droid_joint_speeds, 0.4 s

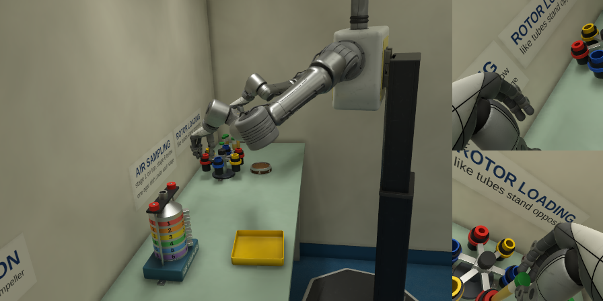R joints 47 40 -61 114 24 -85 75, 633 -111 1070, 0 0 -100, 100 1 0, 13, tips 16 35 133, 26 66 135, 7 63 135, -11 46 60. L joints 32 64 -52 120 35 -58 51, 600 278 1052, 0 -1 -100, -96 28 0, 49, tips 13 -18 134, 25 -83 135, 7 -84 136, -11 -43 71. Torso joints 924. Base. Camera -153 1537 1589, 43 -84 -33, -90 -44 -8

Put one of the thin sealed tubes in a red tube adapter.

[-0.03, -0.01, -0.01, -0.03, -0.03, 0.04, 0.00, 1.00, 0.000, 0.000, 0.000, 0.000, 0.000, 0.000, 0.000, 0.000, 0.000, 0.000, 0.000, 0.000, 0.00, 0.00, 0.00, 0.00, 0.00, 0.00, 0.00, 0.53, 0.000, 0.000, 0.000, 0.000, 0.000, 0.000, 0.000, 0.000, 0.000, 0.000, 0.000, 0.000, 0.000, 0.000, 0.000, 0.000]
